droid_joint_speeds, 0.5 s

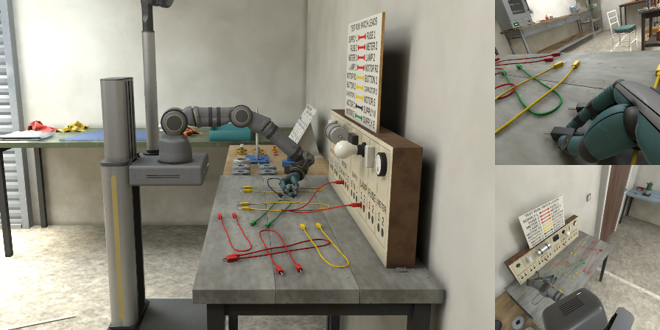R joints -7 79 -9 52 136 -91 26, 514 -165 10, 20 -82 -53, -97 -24 0, 0, tips 13 29 104, 13 48 105, 4 34 54. Torso joints 560. Base. Camera 355 -1961 499, 0 98 -21, 100 0 0

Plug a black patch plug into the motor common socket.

[-0.15, -0.69, -0.16, 0.92, -0.32, 0.54, -0.07, 1.00, 0.000, 0.000, 0.000, 0.000, 0.000, 0.000, 0.000, 0.000, 0.000, -0.001, 0.000, 0.000, 0.000]
